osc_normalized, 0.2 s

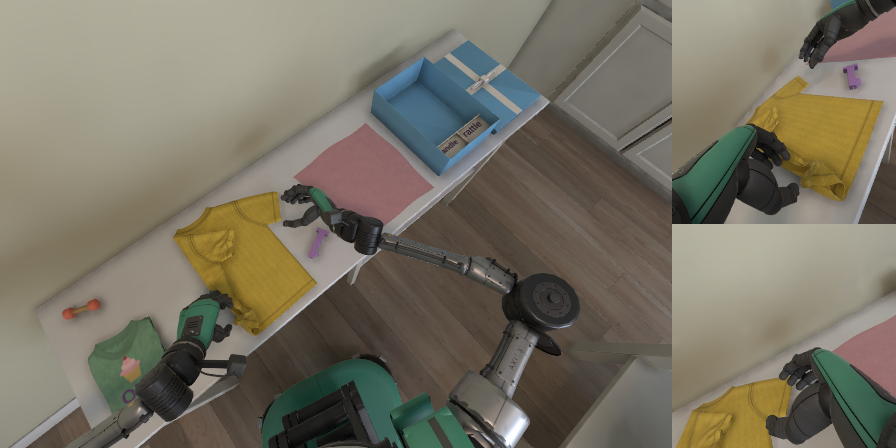R 642 -146 77, 30 82 -49, 94 -35 1, 50, tips 15 14 124, 21 79 125, 4 79 125, -12 79 122, -28 81 109. L 468 69 61, 1 -10 -99, -96 27 -4, 32, tips 15 -24 124, 21 -71 125, 4 -71 125, -13 -72 122, -27 -74 109. Base. Camera 339 -132 759, 31 -15 -94, -42 -91 1

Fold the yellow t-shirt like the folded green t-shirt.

[0.000, 0.000, 0.000, 0.000, 0.000, 0.000, -0.04, 0.000, 0.000, 0.000, 0.000, 0.000, 0.000, 0.000, 0.000, 0.000, 0.000, 0.000, 0.000, 0.000, 0.000, 0.000, -0.052, -0.017, -0.023, -0.018, 0.014, 0.152, 0.37, 0.001, -0.006, 0.000, 0.000, 0.000, 0.000, 0.000, 0.008, 0.000, 0.000, 0.000, 0.000, 0.000, 0.006, 0.000, 0.000, 0.000, 0.000]
